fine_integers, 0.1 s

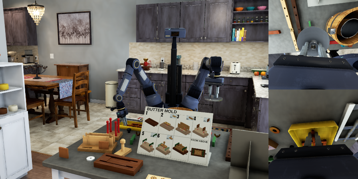R 413 -326 18, 4 30 -95, -99 15 0, 11. L 567 332 326, 0 0 -100, -31 -95 0, 33. Base. Camera 2261 248 669, -95 -26 -18, -26 97 0
41298,-32650,1847,-18854,22006,2924,1103,56748,33212,32590,30987,-4926,20,3319,0,0,0

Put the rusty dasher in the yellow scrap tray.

41299,-32623,1881,-18828,21983,2970,3003,56755,33222,32615,30978,-4924,23,1781,5,2,-1
